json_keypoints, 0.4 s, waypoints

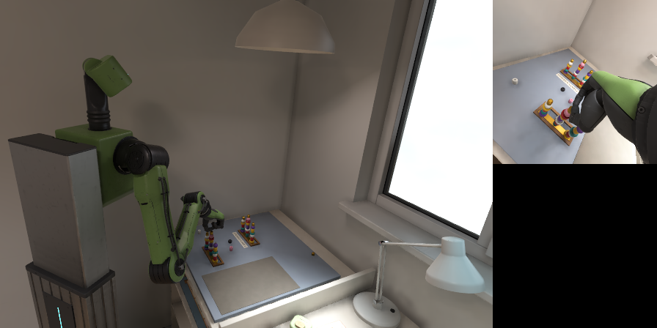R 368 -241 909, 6 5 -100, 91 -42 3, 0, tips 17 40 107, 19 51 108, 6 43 73, -10 40 65. Base. Camera -619 -779 1624, 87 35 -33, 40 -92 7
{"arm": {"points": [361.0, -248.0, 1028.2, 358.5, -237.3, 908.3, 376.7, -245.6, 908.8], "thumb": [17.5, 39.6, 106.9], "index": [19.1, 51.4, 108.1], "middle": [6.5, 43.4, 73.4], "ring": [-9.8, 40.3, 65.3]}, "base": [0.0, 0.0, 0.000]}

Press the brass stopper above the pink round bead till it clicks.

{"arm": {"points": [360.6, -249.1, 1021.2, 358.1, -238.4, 901.3, 376.4, -246.6, 901.9], "thumb": [17.5, 41.6, 104.9], "index": [20.0, 48.0, 106.3], "middle": [6.5, 43.4, 69.1], "ring": [-9.8, 41.3, 61.0]}}
